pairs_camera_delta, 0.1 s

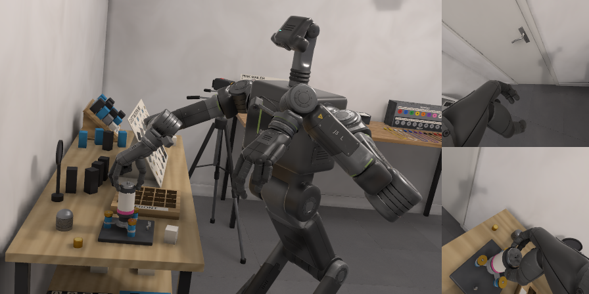R -281 118 1411, -14 95 27, -93 -4 -36, 43, tips 14 15 124, 23 73 125, 5 73 125, -10 42 56, -22 42 51. L 64 93 1032, -14 95 27, 66 -11 74, 45, tips 15 -17 124, 24 -76 125, 6 -77 125, -10 -40 66, -21 -39 59. Base. Camera 690, 14 -95 -27

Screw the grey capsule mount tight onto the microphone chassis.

R: position x=+1 y=+0 z=-1 rotation rx=+2.6 ry=-17.6 rz=-5.1 grip=+3 thumb thumb_x=+1 thumb_y=-1 thumb_z=+0 index index_x=+0 index_y=+1 index_z=+0 middle middle_x=+0 middle_y=+1 middle_z=+0 ring ring_x=+0 ring_y=+0 ring_z=+0 little little_x=+1 little_y=-1 little_z=+1 | L: position x=+0 y=+0 z=+0 grip=+1 thumb thumb_x=+0 thumb_y=+0 thumb_z=+0 index index_x=+0 index_y=+0 index_z=+0 middle middle_x=+0 middle_y=-1 middle_z=+0 ring ring_x=+0 ring_y=+0 ring_z=-1 little little_x=+1 little_y=+0 little_z=+0 | base forward=+0 left=+0 turn_left=+0.0
